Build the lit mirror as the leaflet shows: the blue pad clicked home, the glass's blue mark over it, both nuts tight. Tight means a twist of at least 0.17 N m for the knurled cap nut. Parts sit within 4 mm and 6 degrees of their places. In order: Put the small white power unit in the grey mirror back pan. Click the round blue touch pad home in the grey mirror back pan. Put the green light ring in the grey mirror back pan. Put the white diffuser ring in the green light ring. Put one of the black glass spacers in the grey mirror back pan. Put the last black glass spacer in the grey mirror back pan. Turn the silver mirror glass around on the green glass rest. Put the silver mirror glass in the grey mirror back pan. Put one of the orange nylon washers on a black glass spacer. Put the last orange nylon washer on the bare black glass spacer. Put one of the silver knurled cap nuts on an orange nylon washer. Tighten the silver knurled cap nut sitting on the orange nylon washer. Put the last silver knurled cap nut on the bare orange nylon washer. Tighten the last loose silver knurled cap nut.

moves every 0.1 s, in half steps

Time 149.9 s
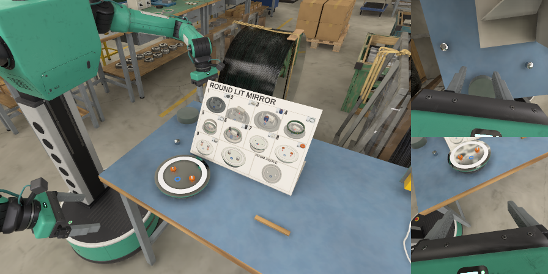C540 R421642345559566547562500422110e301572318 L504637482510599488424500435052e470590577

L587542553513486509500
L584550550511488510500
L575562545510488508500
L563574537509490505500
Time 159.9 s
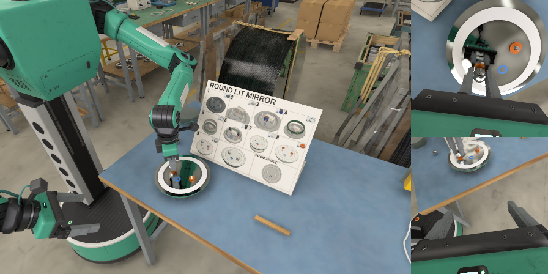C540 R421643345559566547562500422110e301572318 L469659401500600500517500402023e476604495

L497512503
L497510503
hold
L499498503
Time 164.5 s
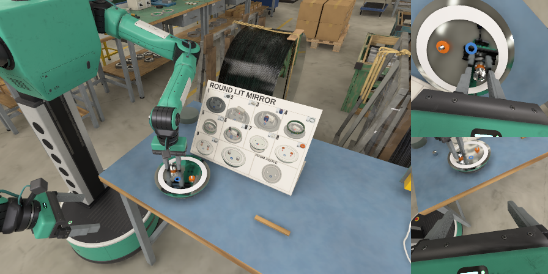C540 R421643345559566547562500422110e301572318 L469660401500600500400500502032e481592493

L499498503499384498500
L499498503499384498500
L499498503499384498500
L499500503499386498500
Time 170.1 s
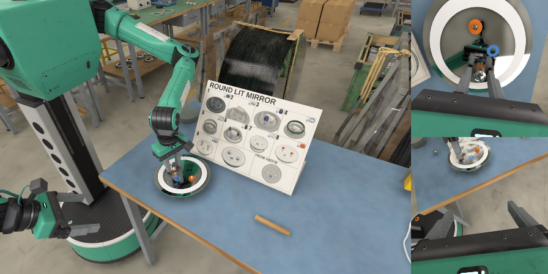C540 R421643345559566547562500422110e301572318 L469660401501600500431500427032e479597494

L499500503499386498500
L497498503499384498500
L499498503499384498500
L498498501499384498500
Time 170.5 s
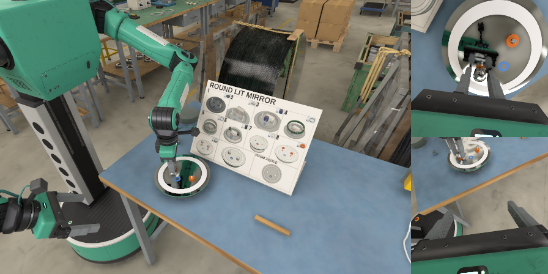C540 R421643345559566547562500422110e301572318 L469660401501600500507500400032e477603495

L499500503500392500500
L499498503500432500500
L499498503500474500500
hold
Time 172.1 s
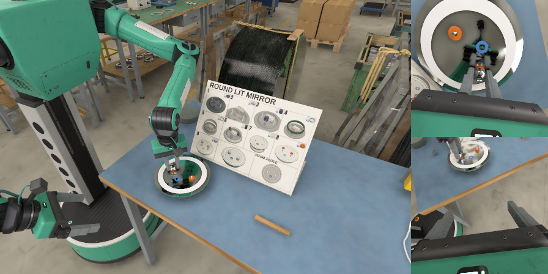C540 R421643345559566547562500422110e301572318 L469660401500600500404500472023e481593493

L500498500498616501500
L500498500500616500500
L500496500501616502500
L500496500501616502500
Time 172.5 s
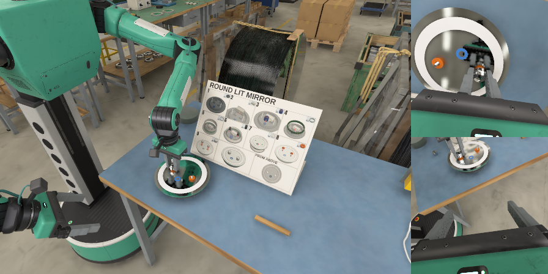C540 R421643345559566547562500422110e301572318 L469660401500600500420500560023e482588493

L500496500499616503500
L500496500499616503500
L501496502501616502500
L501496502500616500500
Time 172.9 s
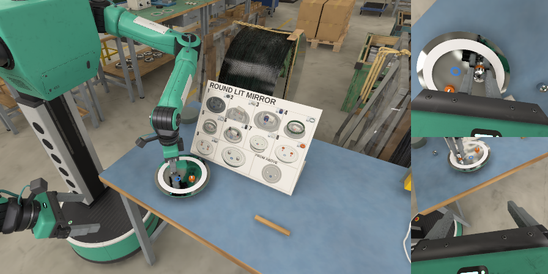C540 R421643345559566547562500422110e301572318 L469660401499600500491500600023e483584492

L501496502500616500500
L501496502500614500500
L501496502501614502500
L501496502501616502500
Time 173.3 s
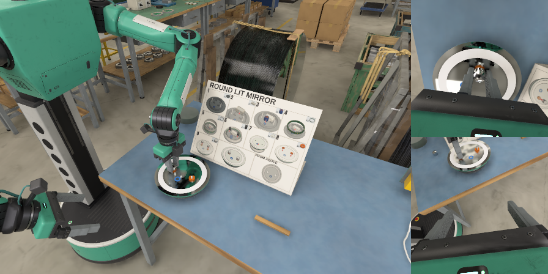C540 R421643345559566547562500422110e301572318 L469661401499600500567500574023e484581491

L501496502500602500514
L501496502500524500509
L499498503500440500500
L496500502499394498500
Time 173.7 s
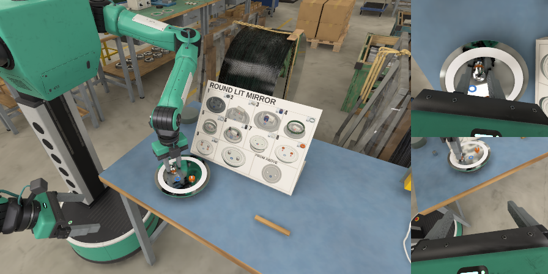C540 R421643345559566547562500422110e301572318 L469660401499600500581500559032e484580490

L497500503499384498500
L499498503499384498500
L499498503500384500500
L499498503499384498500
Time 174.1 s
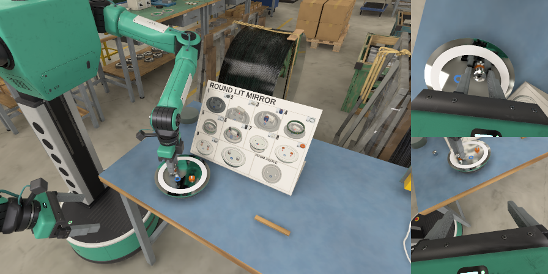C540 R421643345559566547562500422110e301572318 L469660401500600500522500598032e483583491

L499498503499384498500
L499498503499384498500
L499498503499384498500
L499498503499384498500
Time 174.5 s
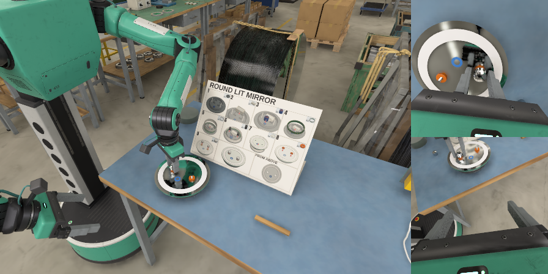C540 R421643345559566547562500422110e301572318 L469660401500600500434500575032e483587492

L499500503499384498500
L499498503497386499500
L499498503499386498500
L499498503499384498500
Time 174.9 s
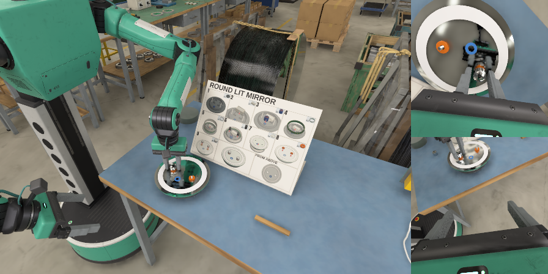C540 R421643345559566547562500422110e301572318 L469660401500600500401500513032e482591493

L498498501499384498500
L499500503499384498500e488532503
L499500503499384498500
L499500503499384498500
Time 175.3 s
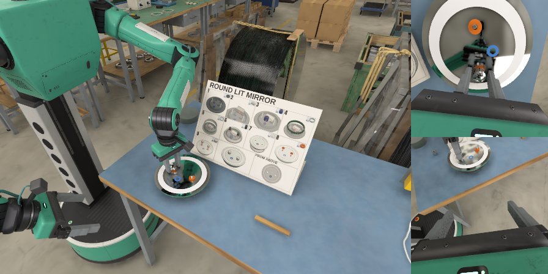C540 R421643345559566547562500422110e301572318 L469660401501600500424500435032e479597494

L499498503499386498500
L497498503500386500500
L499498503499384498500
L499498503499384498500
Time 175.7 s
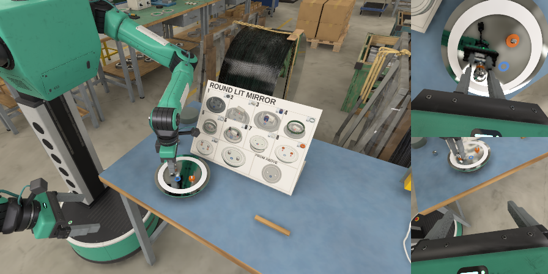C540 R421643345559566547562500422110e301572318 L469660401500600500507500400032e477602495

L499498503499392498500
L499498503500432500500
L499500503500474500500
hold
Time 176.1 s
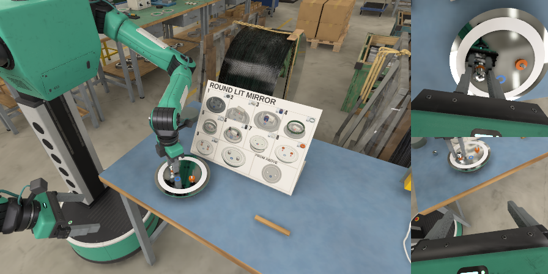C540 R421643345559566547562500422110e301572318 L469660401500600500555500417032e475606495

L498498501500500500500
L499496503500508500483
L499496503500546500500
L499498503500588500500
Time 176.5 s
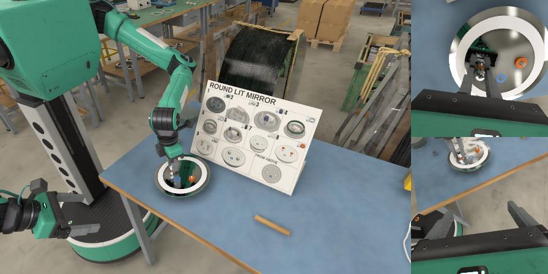C540 R421643345559566547562500422110e301572318 L469660401500600500551500414024e476605495

L499498503501610502500
L499498503501616502500
L499498503501616502500
L499498503501616502500
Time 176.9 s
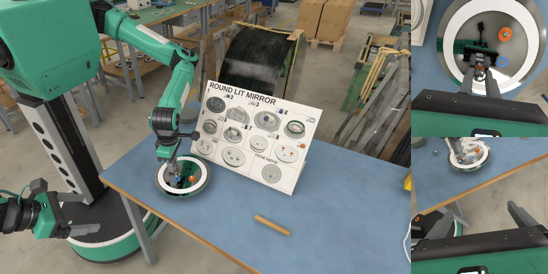C540 R421643345559566547562500422110e301572318 L469660401500600500466500406023e479599494

L499498503500616500500
L499498503500616500500
L499498503501616502500
L499498503501614502500
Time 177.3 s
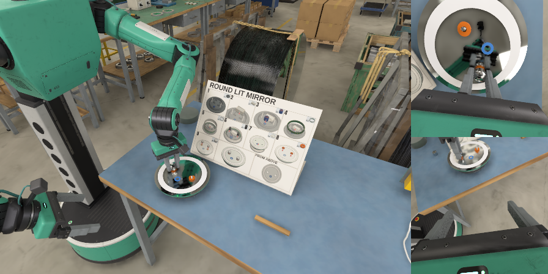C540 R421643345559566547562500422110e301572318 L469660401500600500407500462023e481594494

L501498502501614502500
L501498502500616500500
L501496502500616500490
L501496502501616502500
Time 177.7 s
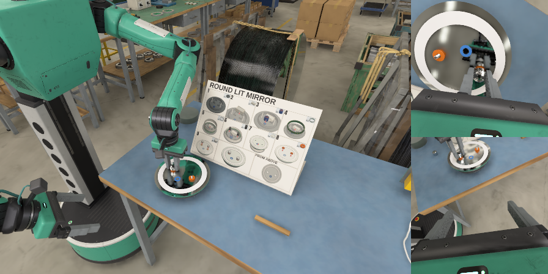C540 R421643345559566547562500422110e301572318 L469661401500600500409501542023e482589493

L501496502501616502500
L501496502501616502500
L501496502501616502500
L501496502501614502500
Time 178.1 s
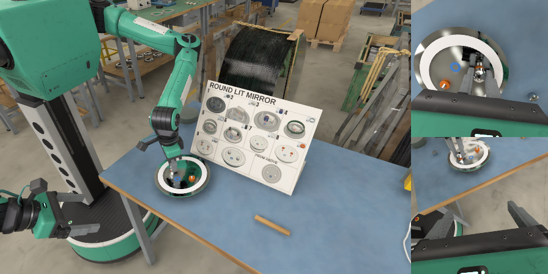C540 R421643345559566547562500422110e301572318 L469661401500600500471500596023e483585492

L501496502501614502500
L501496502501616502500
L501496502501616502500
L501496502500616500500
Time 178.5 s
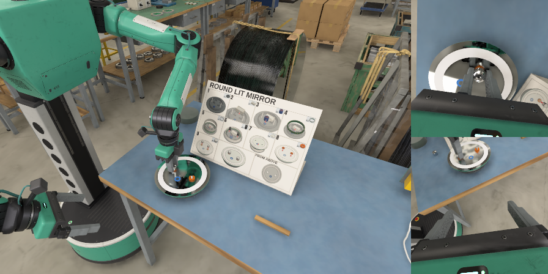C540 R421643345559566547562500422110e301572318 L468661401499600500550501586023e483582491

L501496502500616500500
L501496502500600500515
L501496502500524500509
L501496502500440500500
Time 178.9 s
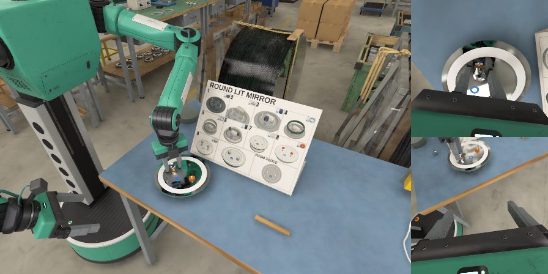C540 R421643345559566547562500422110e301572318 L469660401500600500590500545034e484580490

L498498501500394500500
L498500501499384498500
L499500503499384498500
L499498503499384498500
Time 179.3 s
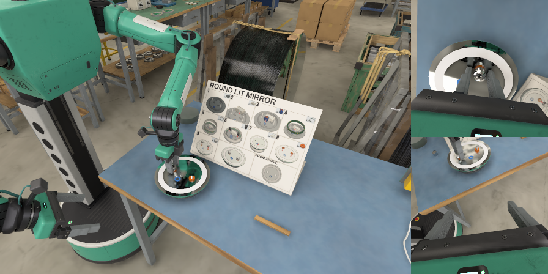C540 R421643345559566547562500422110e301572318 L469661401500600500531500595032e483582491

L499498503500384500500
L499498503500384500500
L499498503499384498500
L499498503499384498500
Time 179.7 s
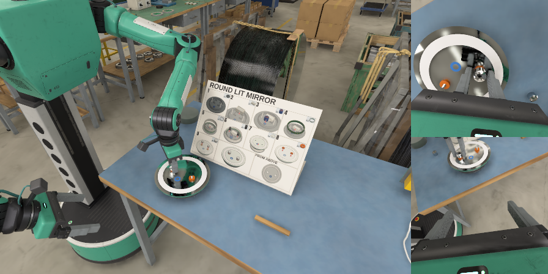C540 R421643345559566547562500422110e301572318 L469660401500600500451500587032e483586492

L499498503499384498500
L500500504499386498500
L499498503499386498500
L499498503499384498500
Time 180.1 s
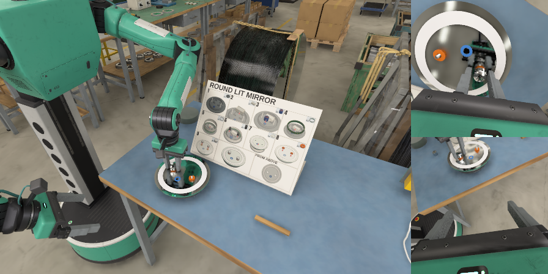C540 R421643345559566547562500422110e301572318 L469660401500600500403500523032e482590493

L499498503499384498500
L499498503499384498500
L499498503499384498500
L497500503499384498500
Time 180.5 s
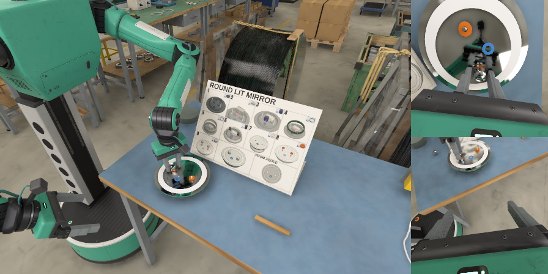C540 R421643345559566547562500422110e301572318 L469660401500600500418500443032e480594494

L498498501499386498500
L499500503500386500500
L499498503499384498500e485534500
L497500503499384498500
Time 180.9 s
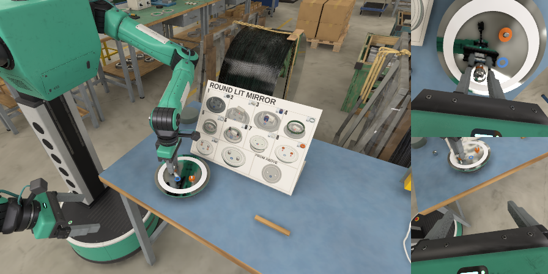C540 R421643345559566547562500422110e301572318 L469660401500600500486500401032e478600495

L499498503499384498500
L499498503500392500500
L499498503500432500500
L499498503500474500500
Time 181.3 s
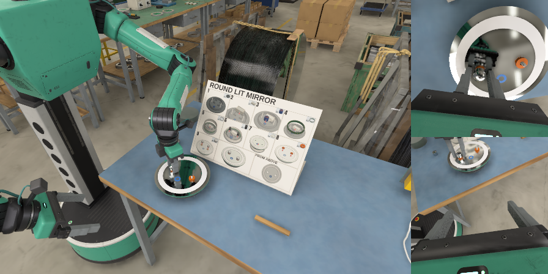C540 R421643345559566547562500422110e301572318 L469660401500600500554500416032e475606495

hold
hold
L498498501500546500483
L498498501500592500500
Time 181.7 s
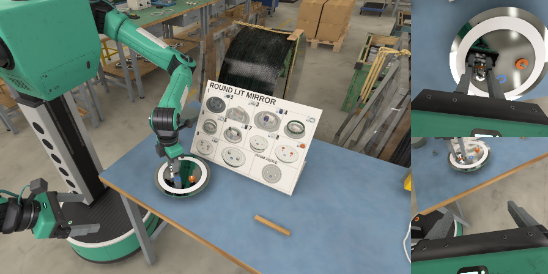C540 R421643345559566547562500422110e301572318 L469661401500600500546501411025e476605495

L501498502500614500500
L501498502500616500500
L501498502500616500500
L501498502501616502500
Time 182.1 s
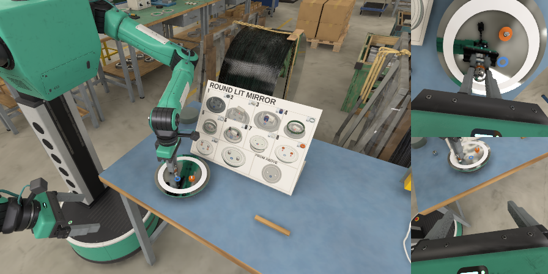C540 R421642345559566547562500422110e301572318 L469661401501600500466500406023e479599494

L501498502501616502500
L501498502501616502500
L500498500500616500500
L500498500498614501500
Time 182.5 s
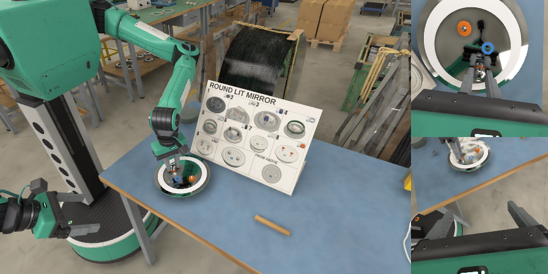C540 R421643345559566547562500422110e301572318 L469661401500600500412500453023e481593494

L500498500498614501500
L500498500501616502500
L500498500501616502500
L500498500499616503500
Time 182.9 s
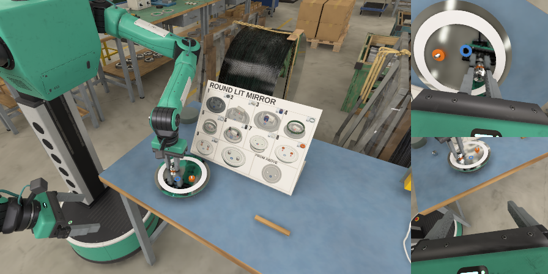C540 R421643345559566547562500422110e301572318 L469661401500600500409500542023e482589493

L500498500499616503500
L500498500499616503500
L500498500500616500500
L500498500500616500500
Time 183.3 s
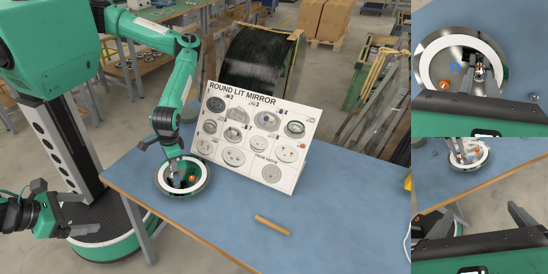C540 R421643345559566547562500422110e301572318 L469661401500600500470500596023e483585492

L500498500501616502500
L500498500501614502500
L500498500500614500500
L501498502500616500500
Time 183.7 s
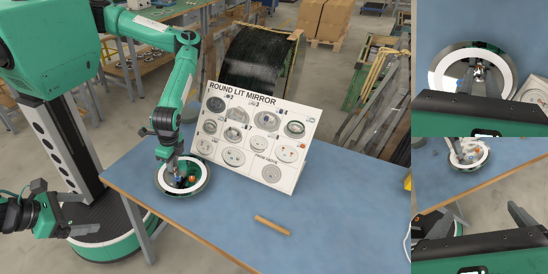C540 R421643345559566547562500422110e301572318 L469661401499600500541500591023e483582491

L501498502500616500500
L501498502500600500515
L501496502500524500509
L501496502500440500500
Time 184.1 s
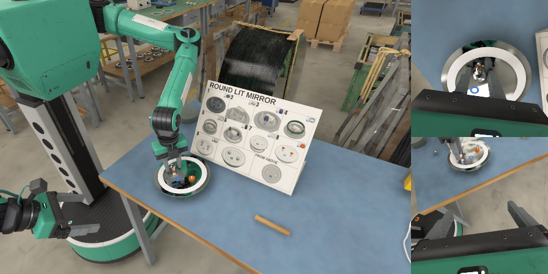C540 R421643345559566547562500422110e301572318 L469661401500600500591500541034e484580490

L498498501500394500500
L496500502499384498500
L497500503499384498500
L499498503499384498500
